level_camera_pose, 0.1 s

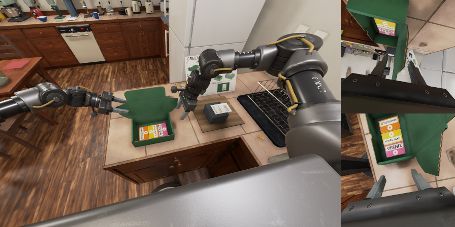R 51 487 386, -32 95 -7, -21 0 98, 70. L -238 456 400, 83 53 18, -20 -2 98, 56. Head -12 52. Camera 646, 0 79 61, 100 0 0
R513622347468595493479500598070 L440614350583553518480498598056 E500500

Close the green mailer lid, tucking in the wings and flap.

R521619356448584489479500598070 L448614352583553517480500598016
